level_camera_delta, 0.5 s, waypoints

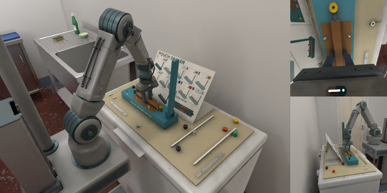R -30 684 925, 0 100 0, -78 0 -63, 33. Base. Camera 764, -4 58 81, 100 6 0

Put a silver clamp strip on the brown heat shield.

R471472494500500500503 B500500500
